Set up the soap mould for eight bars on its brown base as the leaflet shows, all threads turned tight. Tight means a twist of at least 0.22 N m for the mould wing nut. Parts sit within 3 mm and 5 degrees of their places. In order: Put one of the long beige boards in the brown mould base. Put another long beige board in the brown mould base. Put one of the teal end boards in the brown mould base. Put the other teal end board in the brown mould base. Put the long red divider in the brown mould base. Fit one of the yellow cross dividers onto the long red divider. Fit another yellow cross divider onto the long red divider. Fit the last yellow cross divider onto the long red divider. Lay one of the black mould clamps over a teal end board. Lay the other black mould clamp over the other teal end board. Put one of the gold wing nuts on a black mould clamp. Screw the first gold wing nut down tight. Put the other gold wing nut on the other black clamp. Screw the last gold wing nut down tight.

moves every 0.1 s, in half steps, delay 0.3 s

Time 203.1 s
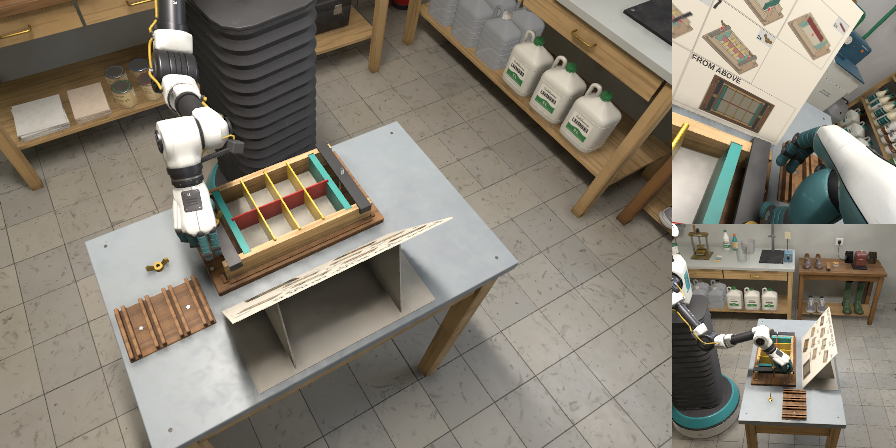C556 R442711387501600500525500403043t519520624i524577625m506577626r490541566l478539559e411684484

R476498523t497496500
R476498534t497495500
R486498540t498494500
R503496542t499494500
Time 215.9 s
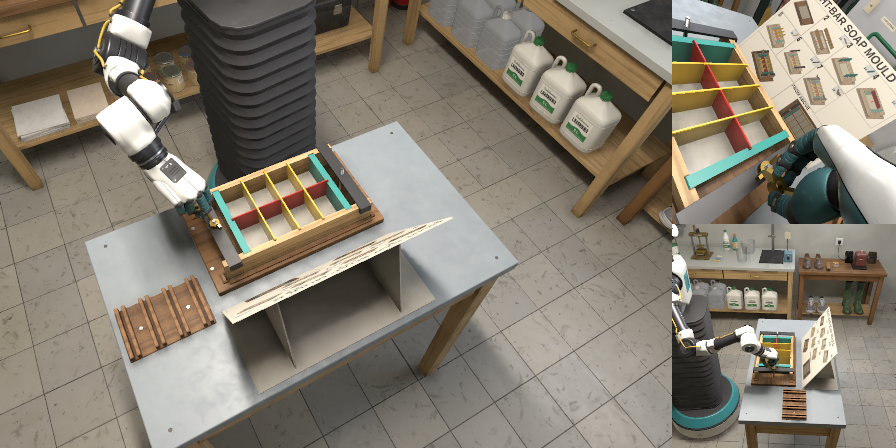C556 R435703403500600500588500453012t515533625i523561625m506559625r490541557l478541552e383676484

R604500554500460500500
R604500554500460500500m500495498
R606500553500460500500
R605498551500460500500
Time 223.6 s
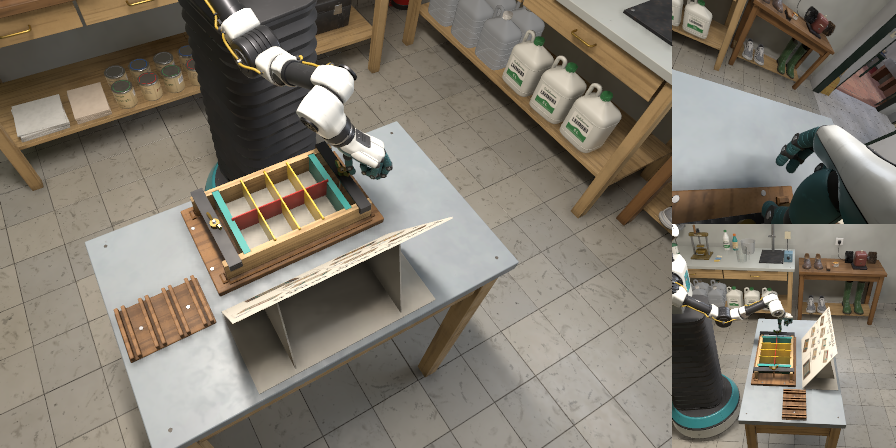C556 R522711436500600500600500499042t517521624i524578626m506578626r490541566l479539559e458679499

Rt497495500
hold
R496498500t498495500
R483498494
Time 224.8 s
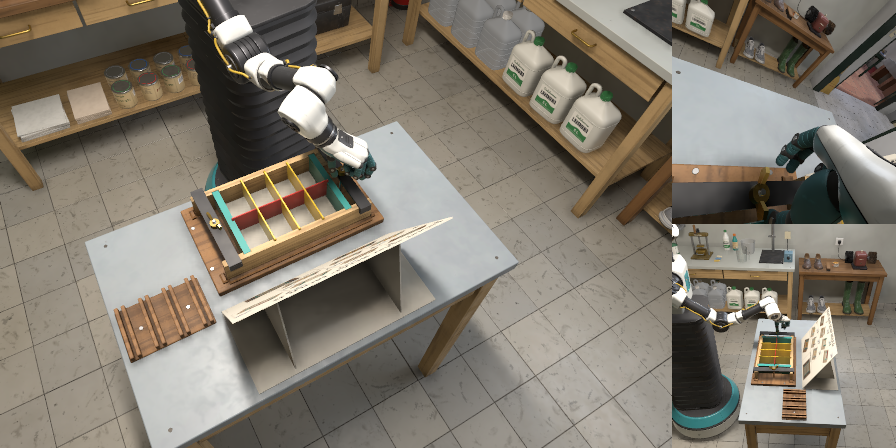C556 R512711436500600500600500499048t512515625i524578626m506578626r490541566l479539559e452684499

R532496528t505501500
R539496512t505502500
R540496498t504504500
R534496483t503506500
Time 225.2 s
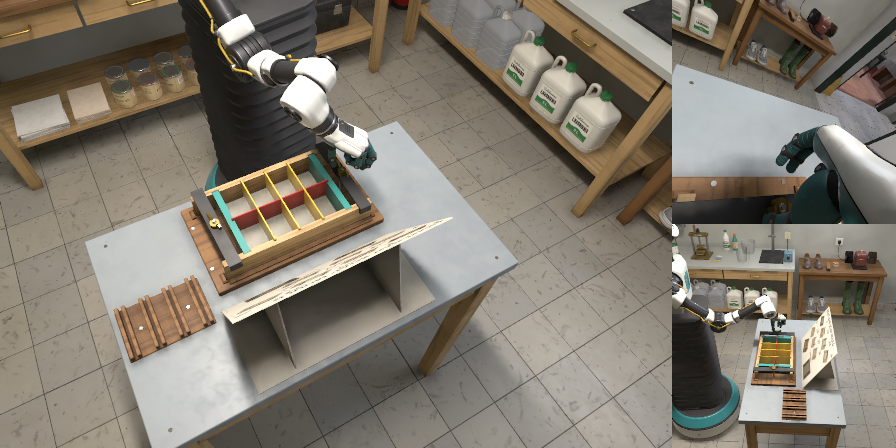C556 R514711443500600500600500499051t513512625i524578626m506578626r490541566l479539559e452688505

R526498474t501507499
R513498465t499508499
R497496463t497507499
R480496465
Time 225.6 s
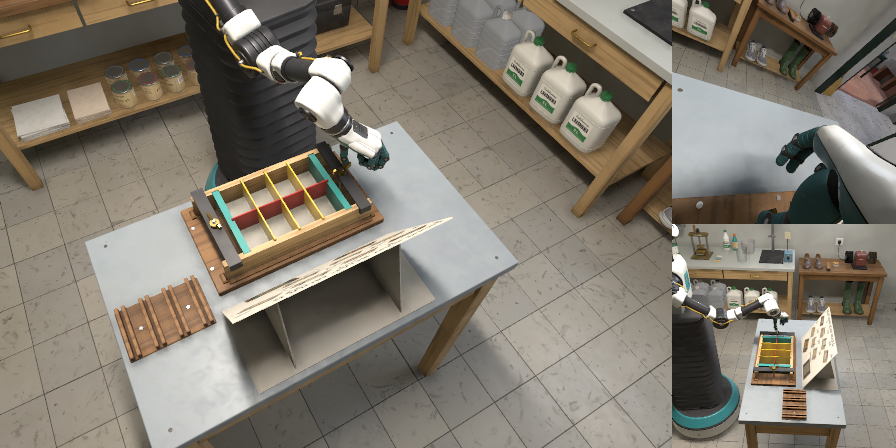C556 R521711442500600500600500499051t519512625i524578626m506578626r490541566l479539559e457684505

R470496476t495503500
R462498489t494500500
R459498505t493498501
R462500519t495495501
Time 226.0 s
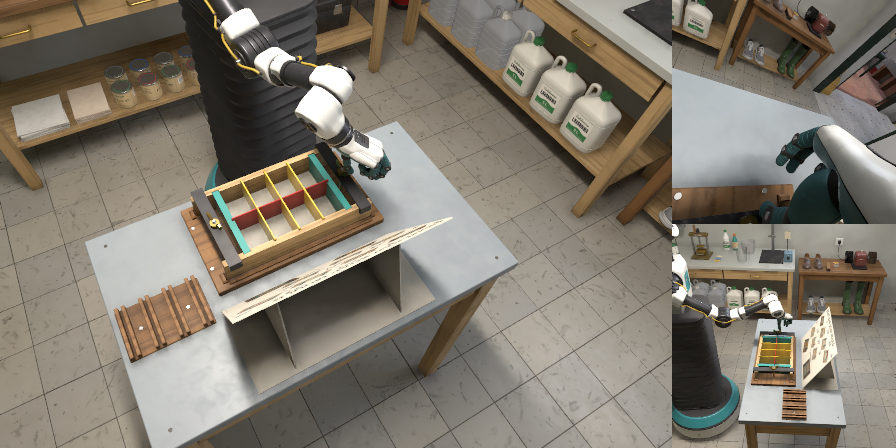C556 R521711435500600500600500499042t520520624i524578626m506578626r490541566l479539559e457679499

R469500531t497493501
R485498543t500493500
R502498545t501494500
R518498540t503495500
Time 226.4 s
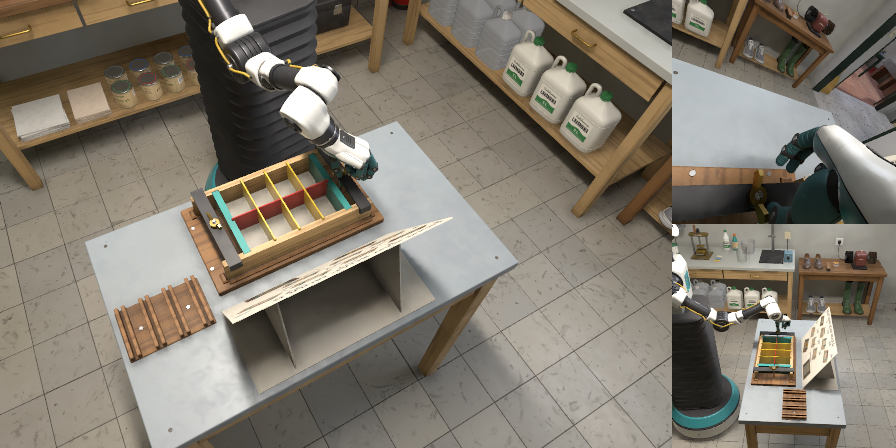C556 R513711435500600499600500499041t512521624i524578626m506578626r490541566l479539559e452683499

R528498530t504497500
R538496518t505500501
R541496504t506502501
R539496487t505505501
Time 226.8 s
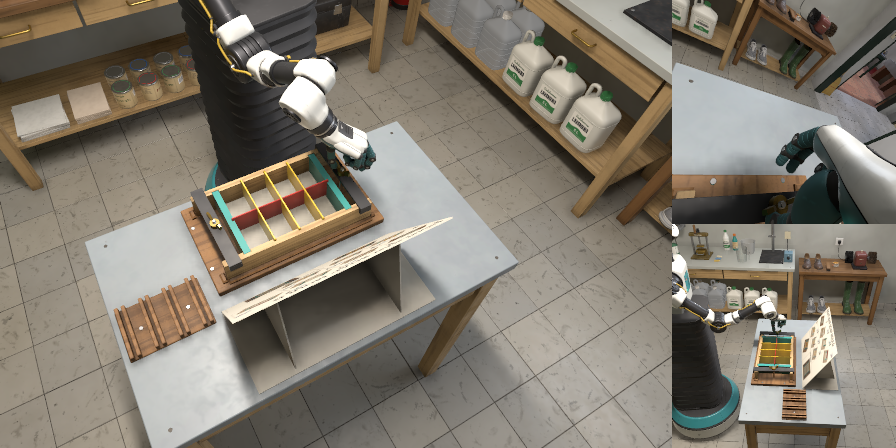C556 R514712443500600500600500499050t510513624i524578626m506578626r490541566l479539559e452688505

R530496476t504507500
R515496466t501508499
R505496465t499508499
R499496478t497506499
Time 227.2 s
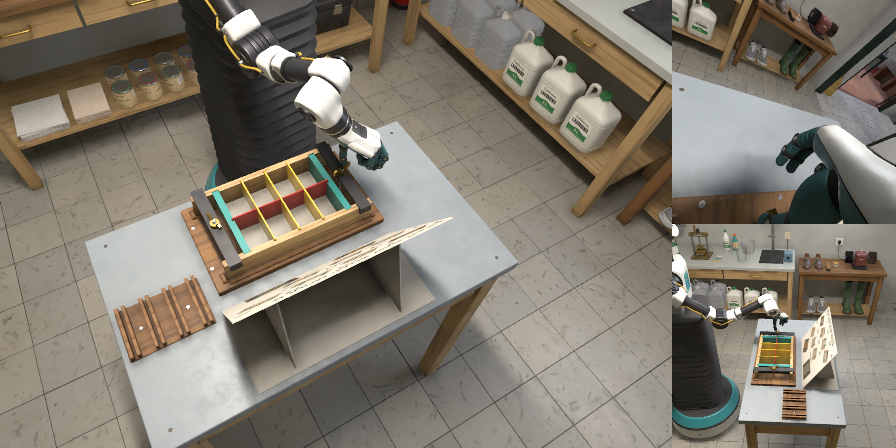C556 R521712442500600500600500499052t517510625i524578626m506578626r490541566l479539559e457684505

Rt495504500
Rt495502500
Rt495500500
Rt495498500
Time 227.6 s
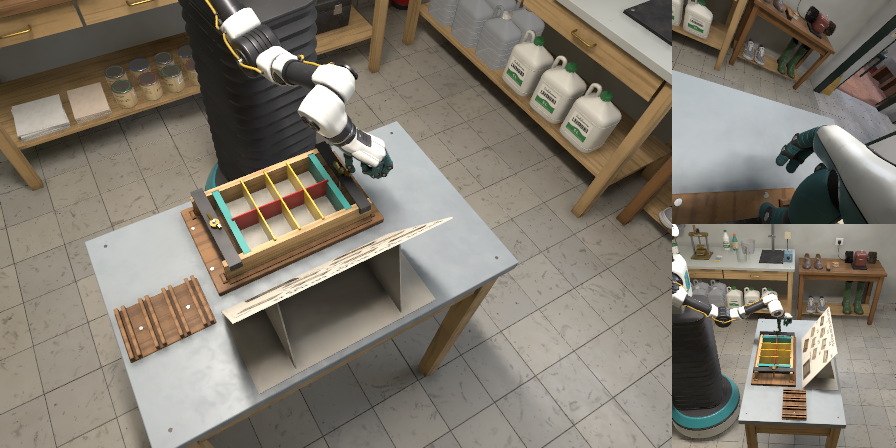C556 R523712437500600500600500499044t519519624i524578626m506578626r490541566l479539559e458679500

R492498493
R479498482t496497500
R467498482t496496500
R458498491t497495500
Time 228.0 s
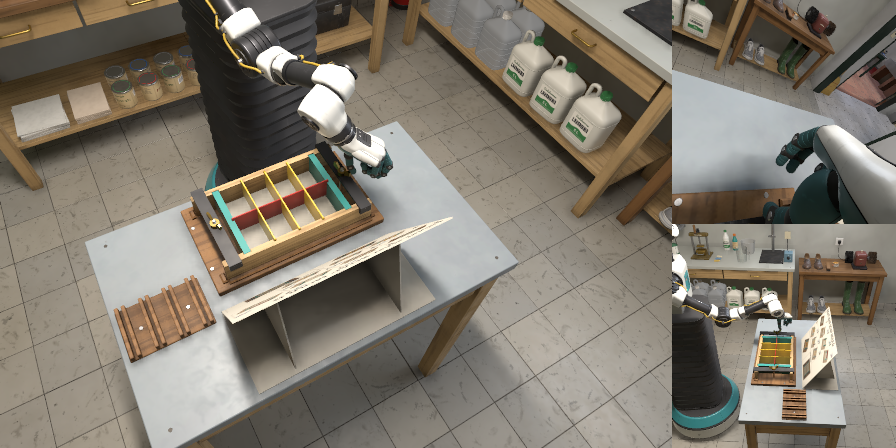C556 R522712437500600500600500499042t516520624i524578626m506578626r490541566l479539559e458680500

R459498509t498494500
R463498523t500494500
R479498537t501494500
R492498543
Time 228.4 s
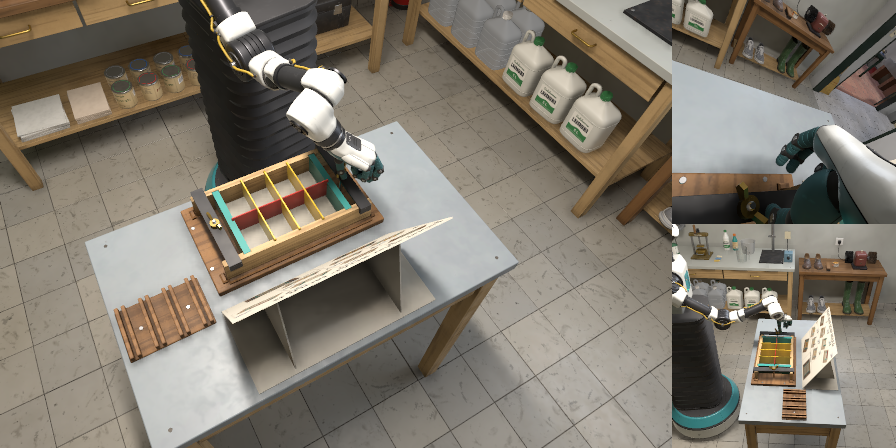C556 R516712434500600500600500499043t512520624i524578626m506578626r490541566l479539559e454681498

R510498542t503496501
R522498538t504498501
R535496526t505500501
R539496512t506503500
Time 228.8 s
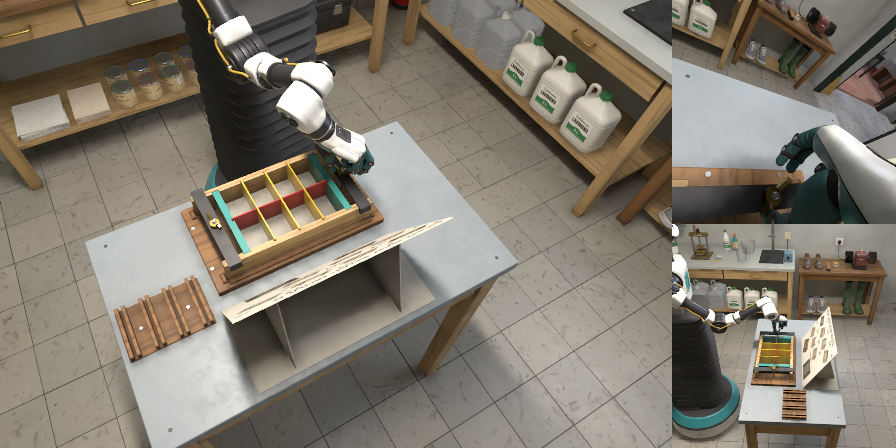C556 R512712440500600500600500499049t511514624i524578626m506578626r490541566l479539559e451687502

R541496495t505505500
R535496480t504506500
R524496470t502508500
R513494463t499511500
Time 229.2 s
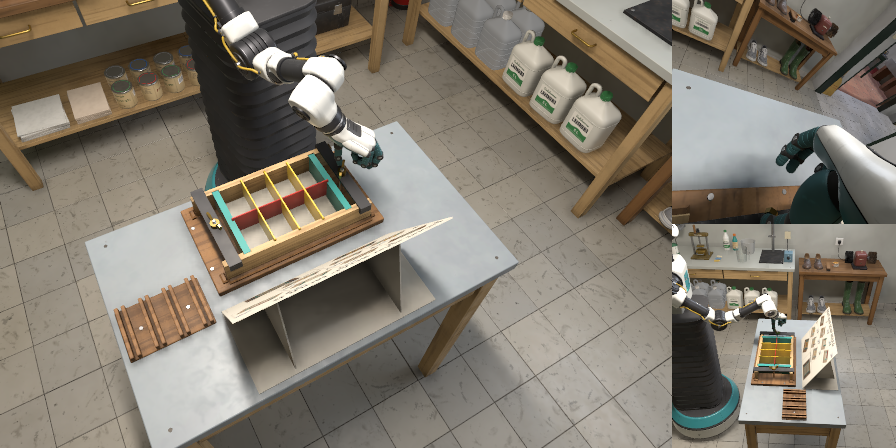C556 R518712444500600500600500499053t515510625i524578626m506578626r490541566l479539559e455686506

R506494469t494514499
R504494479t489516499
Rt486517499
R505494488t484518499
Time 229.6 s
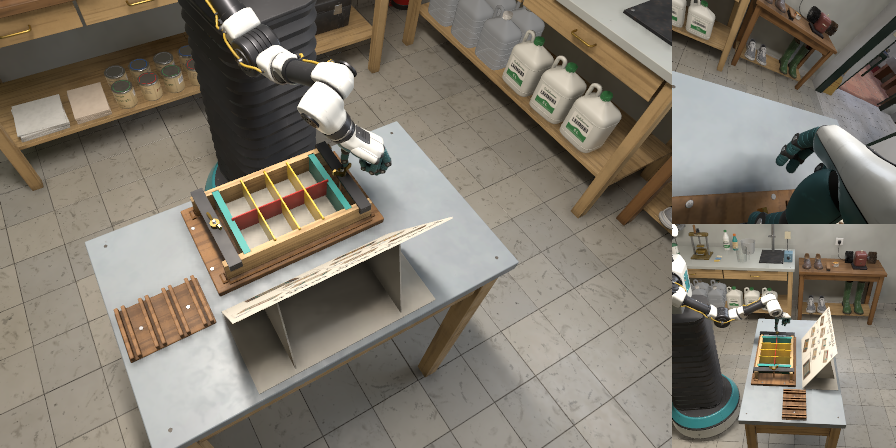C556 R522712439499600501600501499056t529507624i524578626m506578626r490541566l479539559e458681502

Rt482520498
Rt480521498
Rt478522497
Rt477522497
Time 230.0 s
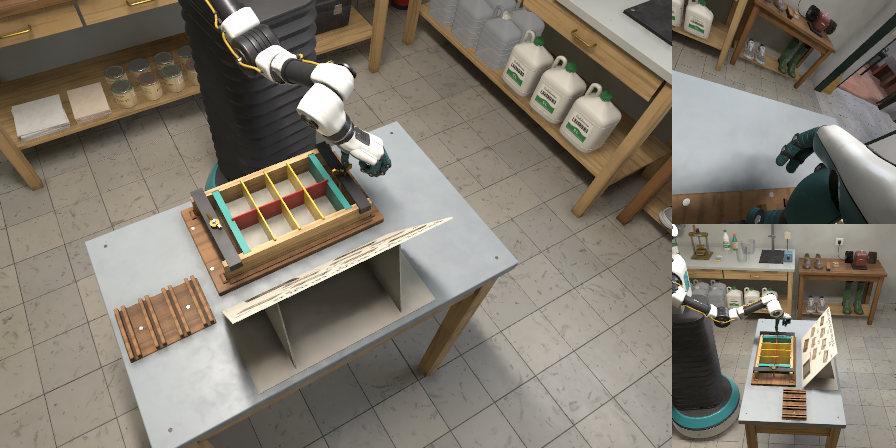C556 R522712438500600501600500498054t530509624i524578626m506578626r490541566l479539559e458680500

Rt476523496
R507494484t475524495
R503494477t478523495
R499494470t477524495
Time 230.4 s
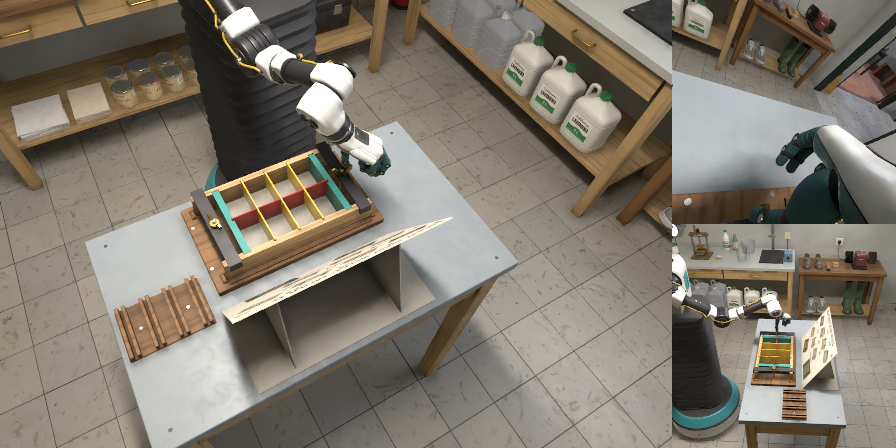C556 R521712439499600501600501498051t527511625i524578626m506578626r490541566l479539559e458680501

R499494470t477523495
Rt475522494
hold
Rt474521494
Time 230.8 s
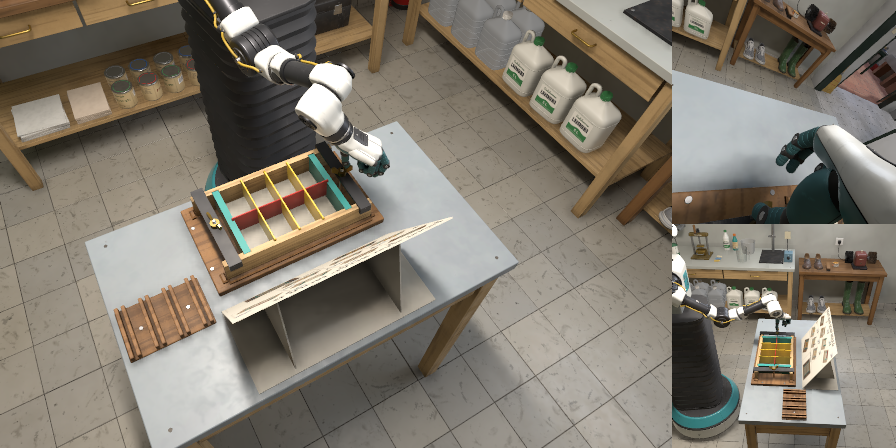C556 R521712438499600502600501498047t527515624i524578626m506578626r490541566l479539559e457680500

Rt473519494i500501500
R509494483t473512496i500507500m500507500
R515494494t472510496
R515490503t472510496
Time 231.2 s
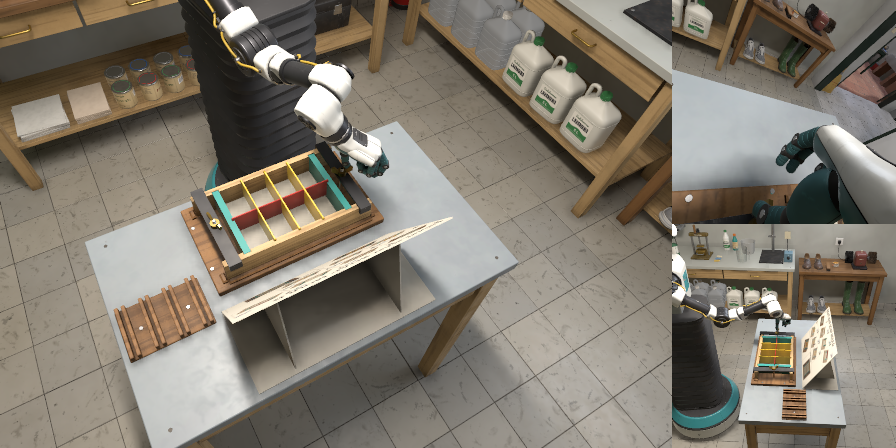C556 R520712438499600502600501498046t527517624i524578626m506578626r490541566l479539559e457680499

R512486509t473511496
R507468505t475512495
R506444499t478513495
R501426493t481511496
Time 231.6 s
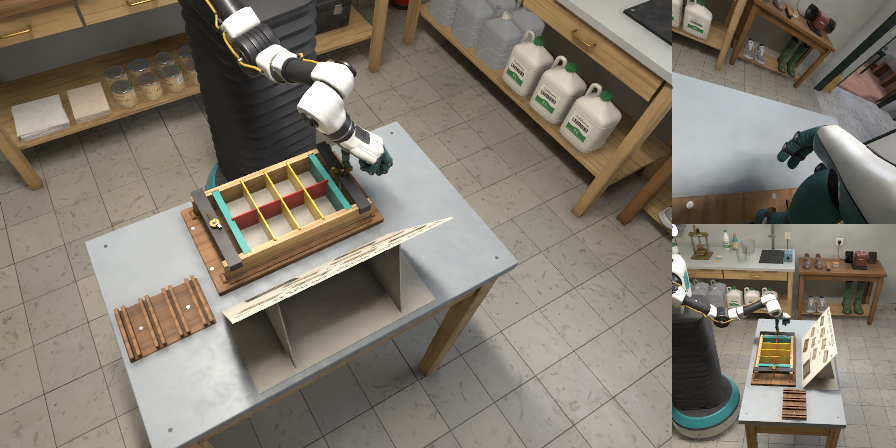C556 R522712440499600501600501497058t519511624i524584626m506584626r490541566l479539559e458681501

R490420494t482508496
R470434508t510492503
R450442517t517488504
R433452524t515488504
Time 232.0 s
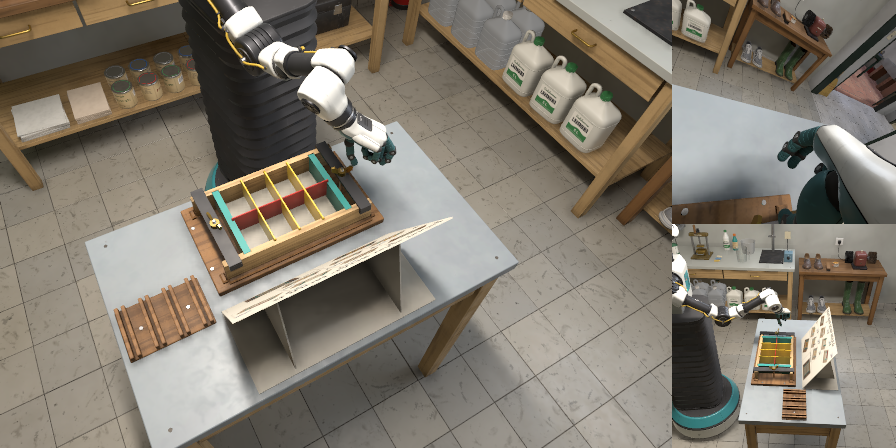C556 R522702440501600500600499498047t497522620i524584626m506585626r490541566l479539559e459680502

R428458527t509494502
R427462525
R426464523t502499500
R444472518
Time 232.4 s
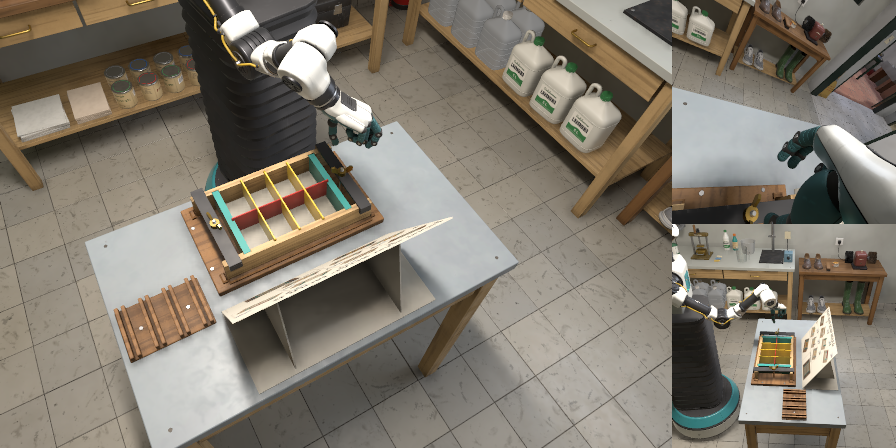C556 R512692443501600499600499499059t512511624i524584626m506585626r490541566l479539559e456682501

R472486511
R492494507
hold
hold
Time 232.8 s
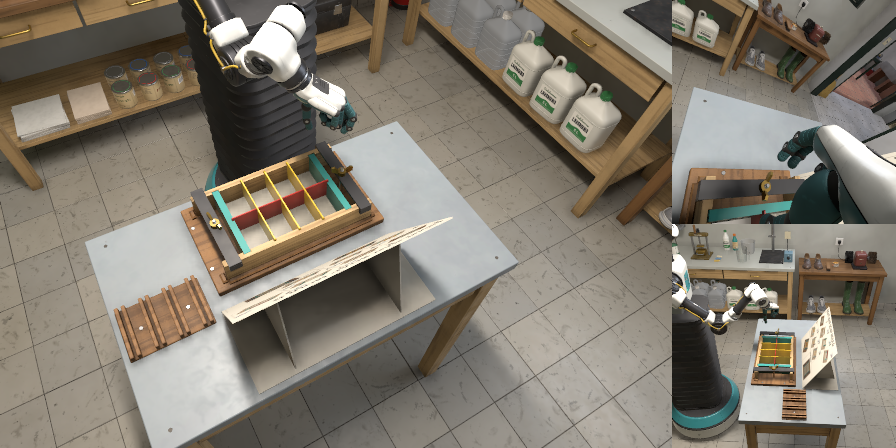C556 R499686447501600499600499499060t515509625i524584626m506585626r490541566l479539559e448686499

hold
hold
hold
hold
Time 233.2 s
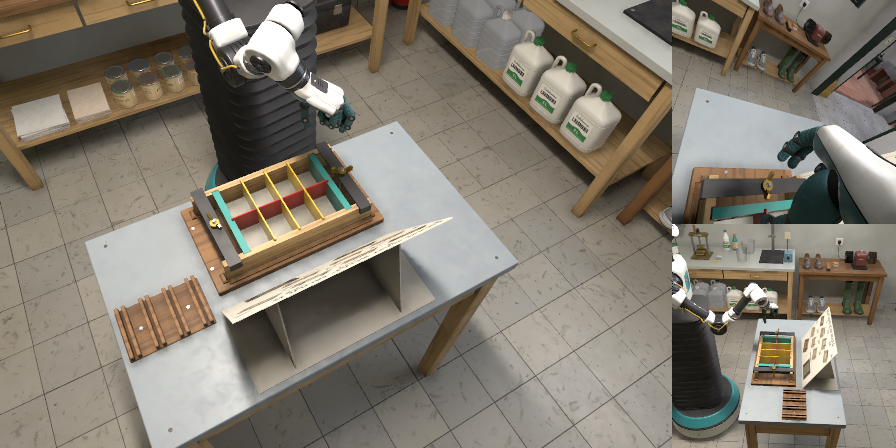C556 R499686447500600500600500499060t515509625i524584626m506585626r490541566l479539559e448687499

hold
hold
hold
hold
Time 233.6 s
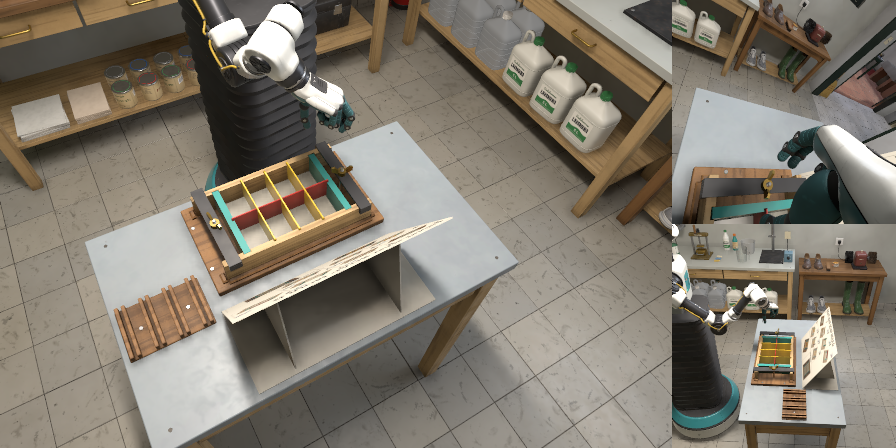C556 R498686447500600500600500499060t515509625i524584626m506585626r490541566l479539559e448687499

hold
hold
hold
hold
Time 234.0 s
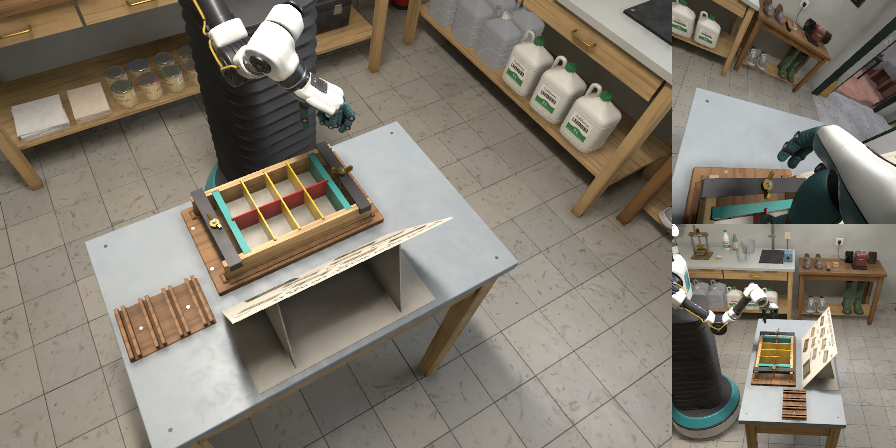C556 R499686447500600500600500499060t515509625i524584626m506585626r490541566l479539559e448687499

done
